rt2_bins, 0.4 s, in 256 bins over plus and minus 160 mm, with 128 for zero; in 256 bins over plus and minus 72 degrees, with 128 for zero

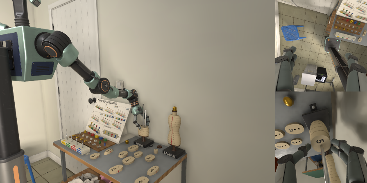R 589 -404 138, -5 -43 -90, 94 -34 11, 53, tips 0 -35 146, 12 35 147, -12 34 146. L 314 327 548, 0 0 -100, 0 -100 0, 126, tips 0 75 145, 12 -74 147, -12 -74 147. Base. Camera -498 -995 591, 85 50 -16, 50 -87 -2

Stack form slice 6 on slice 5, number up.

0 128 128 152 128 128 142 129 128 124 128 128 131 128 128 132 129 128 128 128 128 128 128 0 128 128 128 128 128 128 128 128 128 128 128 128
